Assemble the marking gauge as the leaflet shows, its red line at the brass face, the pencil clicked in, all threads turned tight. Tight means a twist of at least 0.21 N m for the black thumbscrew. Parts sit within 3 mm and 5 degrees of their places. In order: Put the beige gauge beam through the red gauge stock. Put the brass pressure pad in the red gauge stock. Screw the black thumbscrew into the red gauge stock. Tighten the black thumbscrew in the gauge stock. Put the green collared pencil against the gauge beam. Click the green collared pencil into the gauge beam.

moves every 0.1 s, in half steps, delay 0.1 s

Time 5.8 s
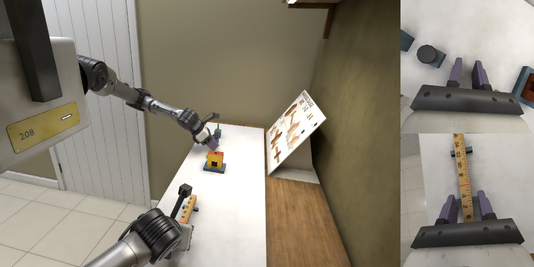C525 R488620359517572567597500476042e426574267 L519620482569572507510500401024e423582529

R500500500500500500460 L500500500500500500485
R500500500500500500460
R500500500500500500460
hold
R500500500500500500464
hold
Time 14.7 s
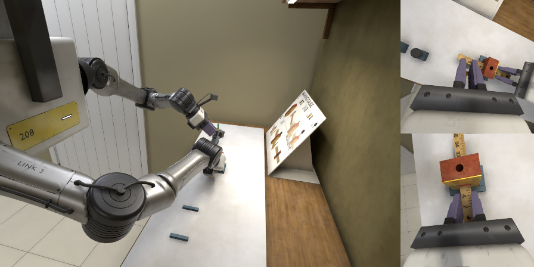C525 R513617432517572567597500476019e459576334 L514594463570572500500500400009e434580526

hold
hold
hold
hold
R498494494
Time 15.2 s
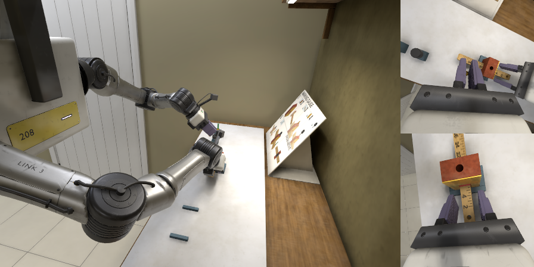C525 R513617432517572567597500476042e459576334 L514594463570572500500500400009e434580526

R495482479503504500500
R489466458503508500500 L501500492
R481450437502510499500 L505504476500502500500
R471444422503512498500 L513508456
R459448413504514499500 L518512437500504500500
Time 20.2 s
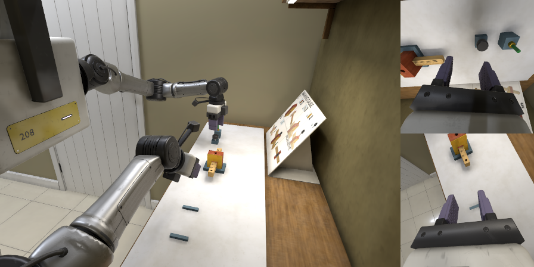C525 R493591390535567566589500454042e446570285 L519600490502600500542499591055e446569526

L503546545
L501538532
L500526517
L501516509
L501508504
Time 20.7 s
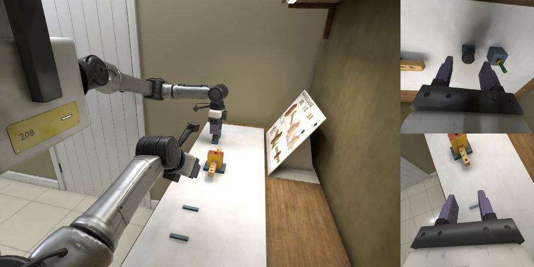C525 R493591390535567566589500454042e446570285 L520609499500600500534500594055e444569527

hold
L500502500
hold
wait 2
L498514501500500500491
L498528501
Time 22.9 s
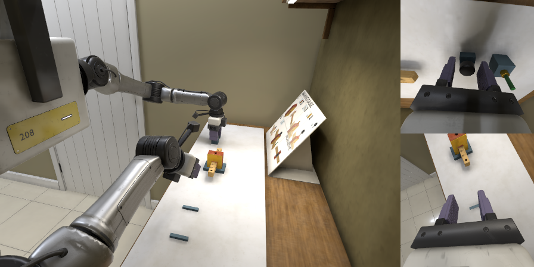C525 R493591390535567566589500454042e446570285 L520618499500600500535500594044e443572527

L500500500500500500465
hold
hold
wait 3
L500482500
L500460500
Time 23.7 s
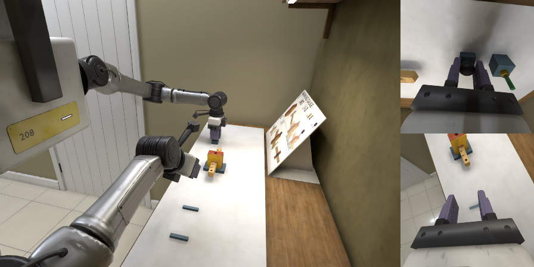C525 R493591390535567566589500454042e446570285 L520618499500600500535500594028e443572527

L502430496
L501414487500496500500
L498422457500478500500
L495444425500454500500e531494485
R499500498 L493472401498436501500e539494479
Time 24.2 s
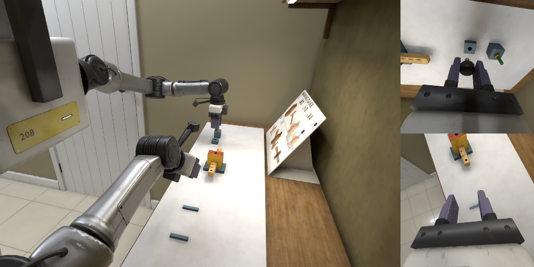C525 R493591390535567566589500454042e446570285 L519601495500600500528500596028e445567527

L492486394498424501500e543498474
L491496390498420501500e546504469
L492496387500418500500e552502462
L493496389500418500500e554502458
L494496393500422500500e553502454
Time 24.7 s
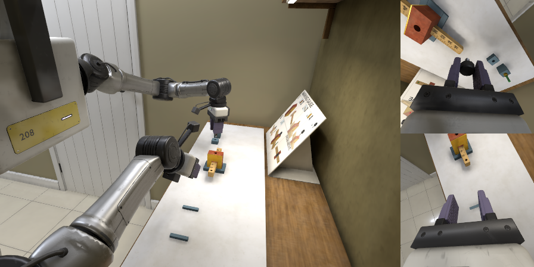C525 R493591390535567566589500454042e446570285 L517596468500600501463499593028e457567520

L493498406497430500500e548498457
L495502422499442498500e540492463
L496510446500466500500e526500474
L496516468498486501500
L499518488
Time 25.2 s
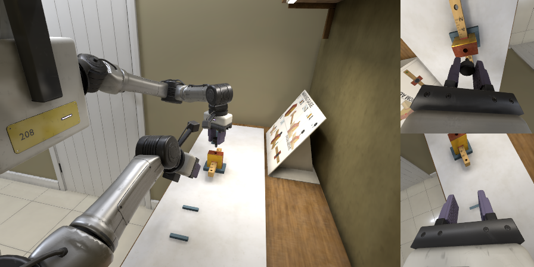C525 R493591390535567566589500454042e446570285 L516596445500600501419500559028e469566509

L500514497
hold
L500502500
hold
hold
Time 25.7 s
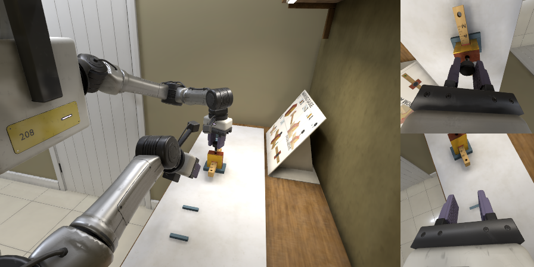C525 R493591390535567566589500454042e446570285 L516599443500600500418500558028e469568508

hold
L499504498
L499508498
L499512498
L500512500502500499500
L500512500
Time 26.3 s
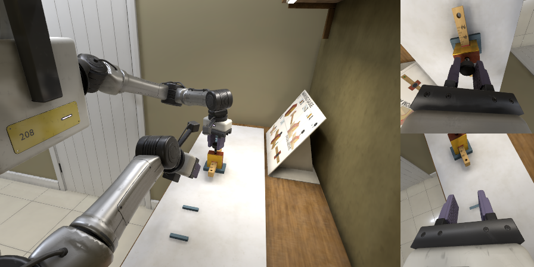C525 R493591390535567566589500454042e446570285 L516601443500600500419500558028e469569508

L500512500
L500510500
L500508500
hold
L500504500500506500500
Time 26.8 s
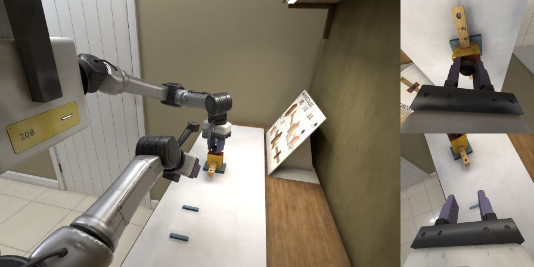C525 R493591390535567566589500454042e446570285 L516604443500600500419500558028e468570508

L500504500500544500500
L498504501500584500500
L498504501500604500500
L500504500500608500500
L500504500500610500500
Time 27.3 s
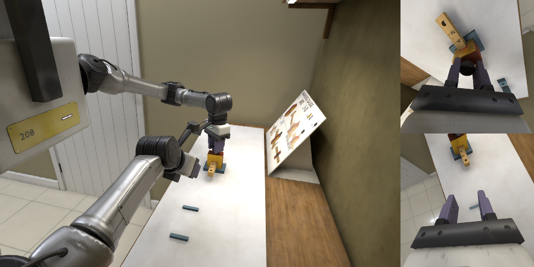C525 R493591390535567566589500454042e446570285 L516604443500600500456500590028e468568509

L500504500500610500500
L500504500500610500500e504484505
L499504498500610500500
L499504498500610500500
L499504498500610500500
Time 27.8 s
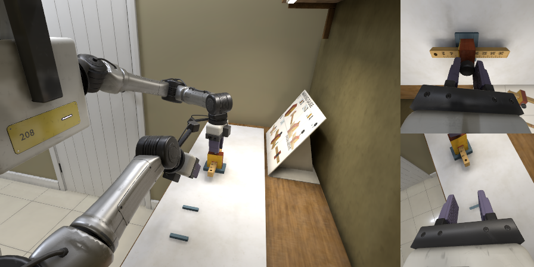C525 R493591390535567566589500454042e446570285 L516604443500600500551500586028e469565510

L499504498500610500500
L499504498500610500500
L499504498500610500500
L499504498500608500500
L499504498500610500500
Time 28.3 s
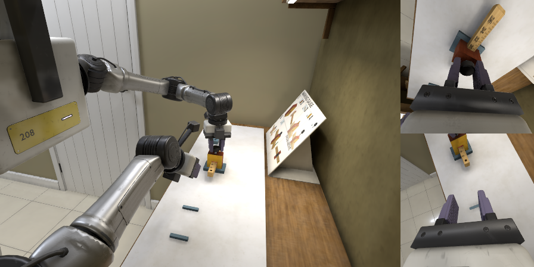C525 R493591390535567566589500454042e446570285 L516604443500600501600500505028e470562510

L499504498500610500500e502486503
L497504500498610501500
L497504500498610501500
L497504500500608500500
L497504500500608500500
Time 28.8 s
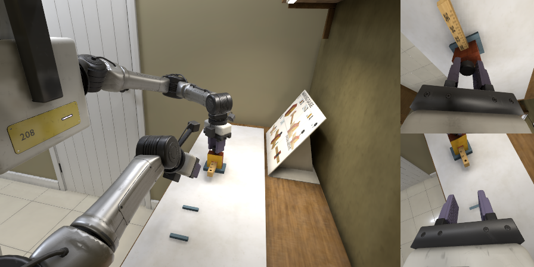C525 R493591390535567566589500454042e446570285 L516604443500600500559500419028e470560511

L497504500501610502500
L497504500501610502500
L497504500501608502500
L496504501500602500500
L496504501500566500500
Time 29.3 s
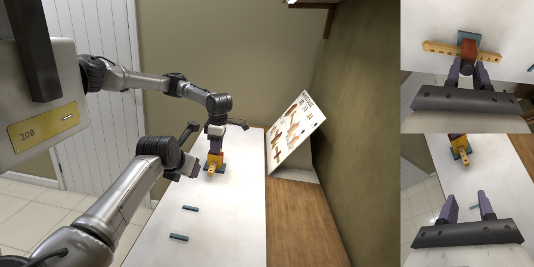C525 R493591390535567566589500454042e446570285 L516604443500600500465500406028e471558511

L497504500501526502500
hold
hold
L500500500500500500500
hold
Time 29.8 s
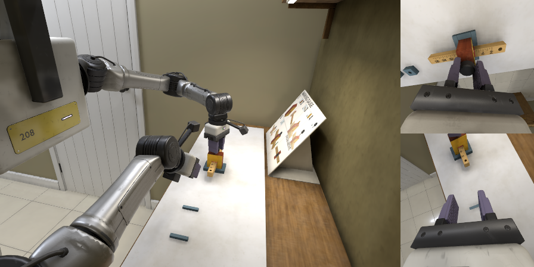C525 R493591390535567566589500454042e446570285 L516604443500600500439500421028e471558511

hold
hold
L499500498500500500510
hold
hold
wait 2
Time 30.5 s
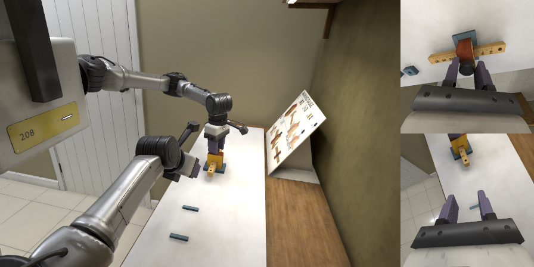C525 R493591390535567566589500454042e446570285 L516604443500600500439500421038e471558511

hold
L500500503500496500500
L500502503500462500500
L498502501500418500500
L497502500500392500500
L497500500500388500500
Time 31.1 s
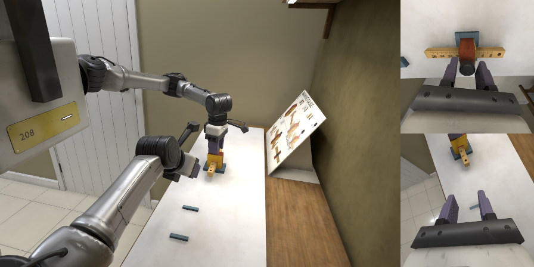C525 R493591390535567566589500454042e446570285 L516604443500600500464500407038e470559511

L500500500500386500500
L501500502500386500500
L501502502500386500500
L500502500500386500500e500504497
L500500500500386500500
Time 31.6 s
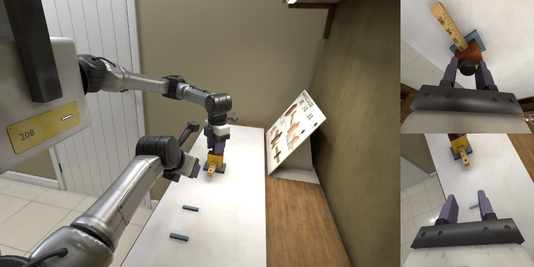C525 R493591390535567566589500454042e446570285 L516604443500600500562500422038e470562511

L500498500500386500500
L500500500500386500500
L500500500500386500500
L500500500500386500500
L500500500500386500500
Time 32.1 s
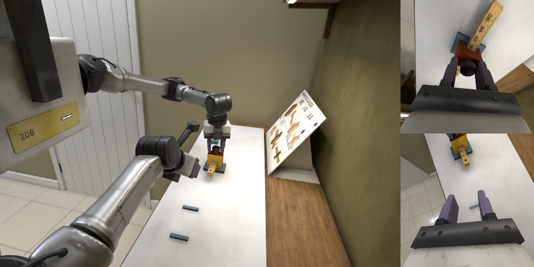C525 R493591390535567566589500454042e446570285 L516604443500600500599500514038e469564510

L500500500500386500500
L500500500500386500500
L500502500500386500500e499506498
L500500500500386500500
L500500500500386500500
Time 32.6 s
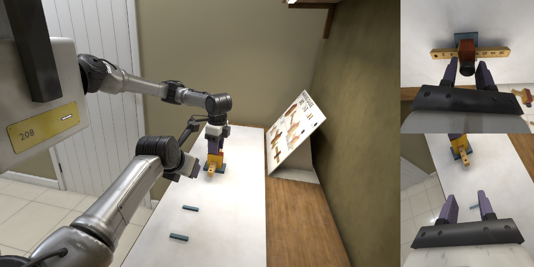C525 R493591390535567566589500454042e446570285 L516604443500600500537500593038e469567509

L499500498500386500500
L500500500500386500500
L500500500500386500500
L500500500500386500500
L500500500500386500500
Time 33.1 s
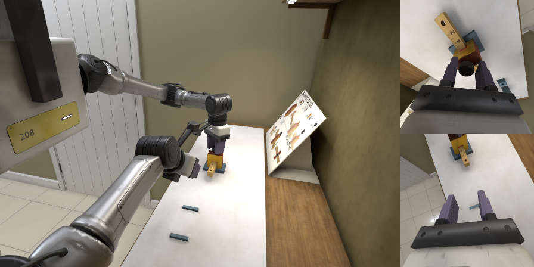C525 R493591390535567566589500454042e446570285 L516604443500600500439500579038e468571508

L500500500500386500500e498512497
L500502500502390499500
L500500500502424499500
L499500498500468500500
L500500500
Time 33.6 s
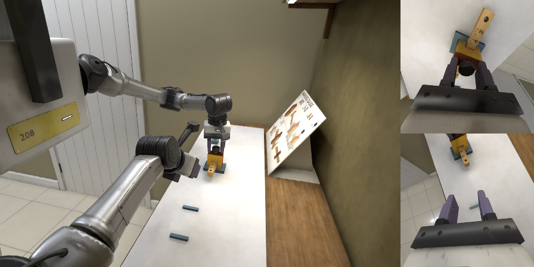C525 R493591390535567566589500454042e446570285 L516604443500600501400500497038e467574507

L500500500500500500462
hold
L500500500
hold
hold
hold
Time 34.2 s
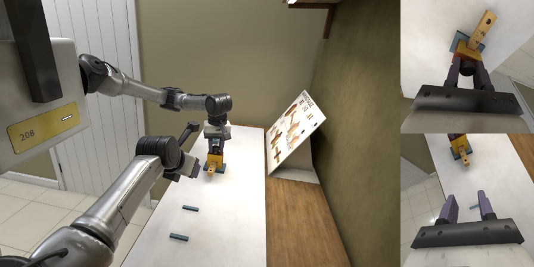C525 R493591390535567566589500454042e446570285 L516604443500600500400500494029e467574507

L500500500500502500500
L500500500500538500500
L500500500500582500500
L500500500500608500500
L500500500500614500500
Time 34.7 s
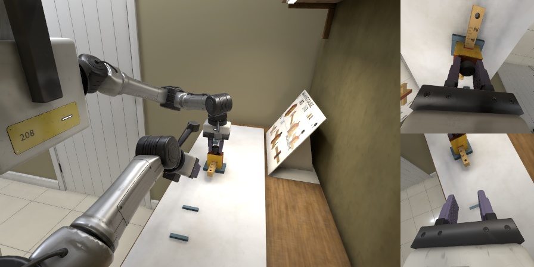C525 R493591390535567566589500454042e446570285 L516604443500600500405500532028e467573507

L500500500500614500500
L500500500500614500500
L499500498498614501500
L499500498498614501500e503480508
L499500498498614501500
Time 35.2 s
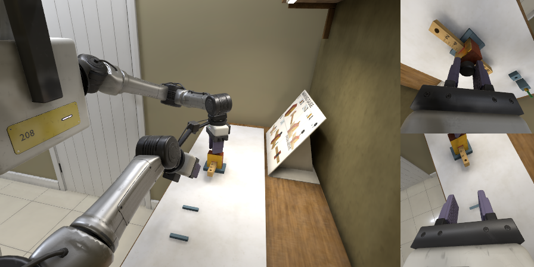C525 R493591390535567566589500454042e446570285 L516604443500600500480500598029e468570509

L499500498500614500500
L499500498501614502500
L499500498501614502500
L500500500500614503500
L498500501500614503500
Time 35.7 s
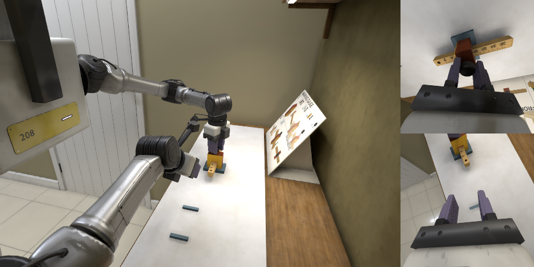C525 R493591390535567566589500454042e446570285 L516604443501600501574499567028e469566510

L497500500500614503500
L497500500501614502500
L497500500501614502500
L497500500500614503500e502484503
L497500500500614503500
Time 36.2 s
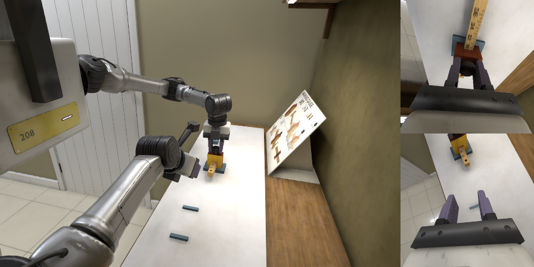C525 R493591390535567566589500454042e446570285 L516604443501600500595499470028e469563510

L498500501501614502500
L498500501501614502500
L498500501501614502500
L498500501501616502500
L497500502501616502500
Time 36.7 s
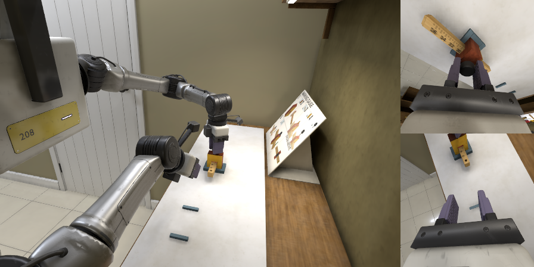C525 R493591390535567566589500454042e446570285 L516605443501600500522500402028e470560511

L497500502501614502500
L498500501501610502510
L498500501501576502500
L498500501500532500500
hold
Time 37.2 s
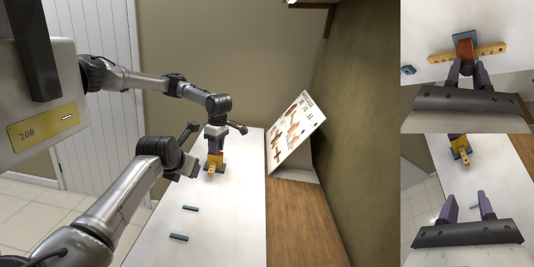C525 R493591390535567566589500454042e446570285 L516605443500600500440500420030e470559511

hold
L500500500501500502500
hold
hold
hold
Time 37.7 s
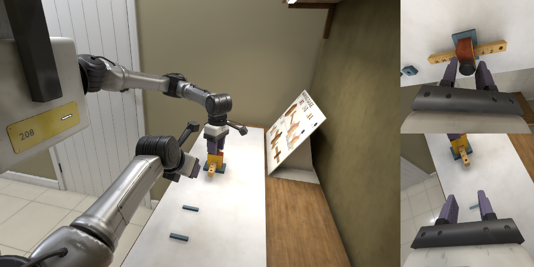C525 R493591390535567566589500454042e446570285 L516605443500600500439500420038e470559511

L500500500500454500500e501494502
L500500500500408500500
L500500500502388499500
L500500500502386499500
L500500500500384500500
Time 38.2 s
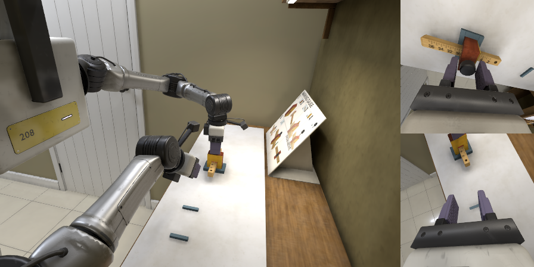C525 R493591390535567566589500454042e446570285 L516605443500600501498501400038e470559511

L500500500500386500500
L500500500500386500500
L500500500500386500500
L500500500500386500500
L500500500502386499500
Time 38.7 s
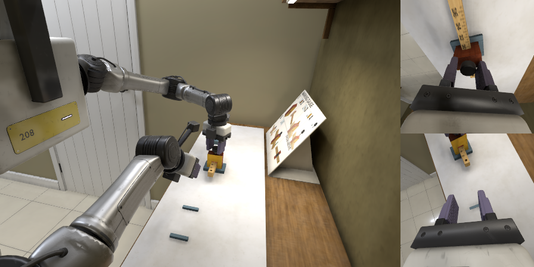C525 R493591390535567566589500454042e446570285 L516604443500600500586500448038e470562511

L500502500500386500500
L500500500500386500500e500504497
L500500500500386500500
L502498499500386500500
L500500500500386500500
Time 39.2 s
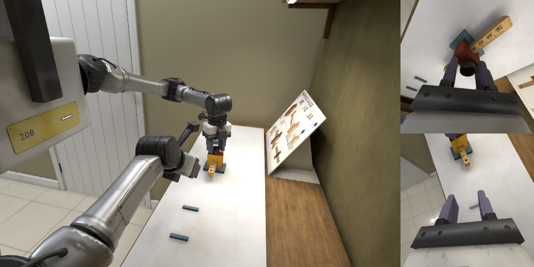C525 R493591390535567566589500454042e446570285 L516605443500600500588500548038e469564510

L500500500500386500500
L500502500500386500500
L500500500500386500500
L500500500500386500500
L500500500500386500500e498510497
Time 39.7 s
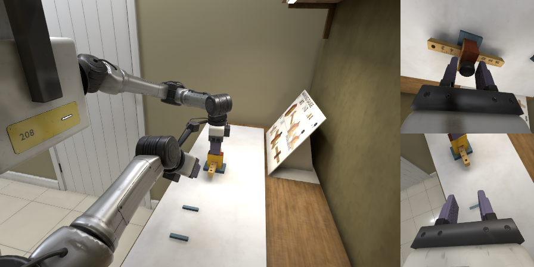C525 R493591390535567566589500454042e446570285 L516605443500600500503500600038e468568509

L500502500500386500500
L500500500500386500500
L500500500500386500500
L500500500500386500500
L500500500502386499500
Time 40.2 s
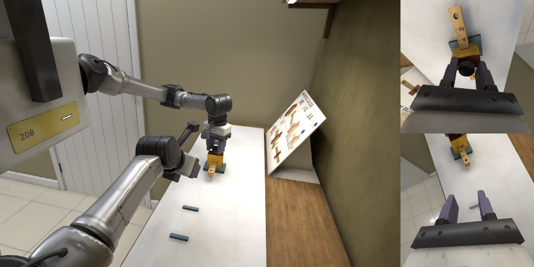C525 R493591390535567566589500454042e446570285 L516605443500600500415500553038e468572508

L500500500500394500500e498512494
L500500500500434500500
L501500502500474500500
R500500500 L500500500
L499500498500500500462
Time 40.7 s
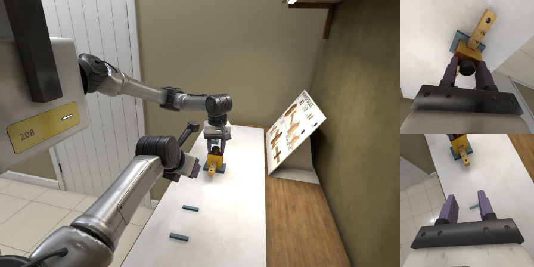C525 R493591390535567566589500454042e446570285 L516605443500600500400500494038e467574507

hold
hold
hold
hold
hold
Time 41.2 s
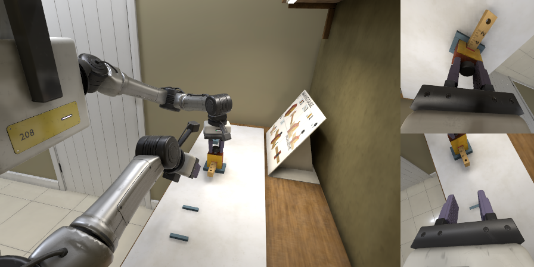C525 R493591390535567566589500454042e446570285 L516605443500600500400500494029e467574507

L500500500500508500500
L500500500500546500500
L498500501500588500500
L498500501500610500500
L500500500500614500500
